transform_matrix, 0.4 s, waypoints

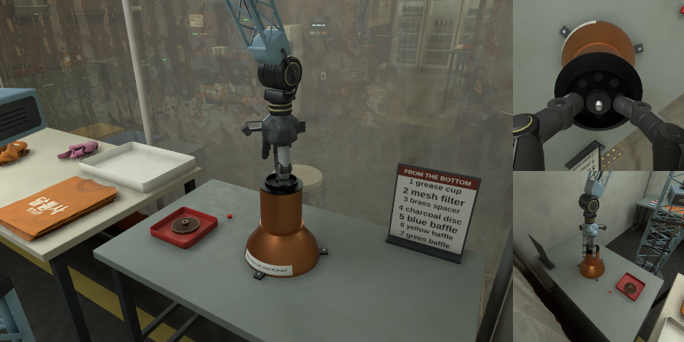R 486 -538 265, 1 -1 -100, 95 32 0, 36, tips 0 -31 176, 30 122 159, 0 29 178, -30 125 157. Camera -402 -689 693, 88 22 -42, 22 -97 -3
matrix: -0.323 0.946 0.006 0.486 0.946 0.323 -0.005 -0.538 -0.007 0.004 -1.000 0.265; gripper: 0.036; thumb: 0.000 -0.031 0.176; index: 0.030 0.122 0.159; middle: 0.000 0.029 0.178; ring: -0.030 0.125 0.157

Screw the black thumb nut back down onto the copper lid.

matrix: -0.924 0.381 0.006 0.487 0.381 0.924 0.000 -0.539 -0.006 0.002 -1.000 0.263; gripper: 0.017; thumb: 0.000 -0.019 0.173; index: 0.030 0.122 0.158; middle: 0.000 0.011 0.173; ring: -0.030 0.123 0.159
